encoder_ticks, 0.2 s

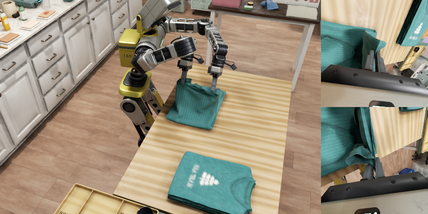R joints 127 22 -115 130 -60 90 103, 260 -154 1011, -9 -47 -88, -16 -86 48, 7. L joints 96 -5 -90 68 -70 66 60, 428 -189 1011, -9 -47 -88, -16 -86 48, 6. Torso joints 402. Base. Camera 415 -1599 2048, -15 75 -64, 98 18 -1
3498,2296,737,3525,1367,3073,3225,7,3138,1994,1019,2825,1248,2801,2727,6,402,0,0,2048

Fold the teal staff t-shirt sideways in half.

3460,2231,732,3483,1353,3051,3247,6,3115,2048,1008,2875,1237,2780,2716,5,402,0,0,2048
